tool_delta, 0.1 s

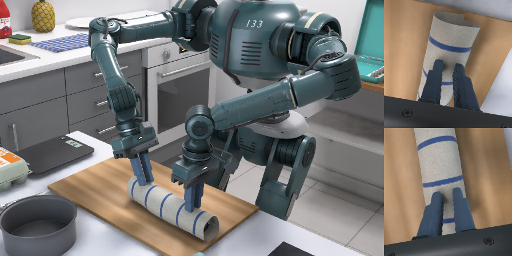R -100 607 1074, 29 93 -25, -66 0 -75, 15. L 19 610 968, -4 100 3, -66 -1 -75, 15. Base. Camera 692, 1 40 92, 100 -3 0

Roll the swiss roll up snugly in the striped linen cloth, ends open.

R502500496500500500499 L500500496500500500500 B500500500
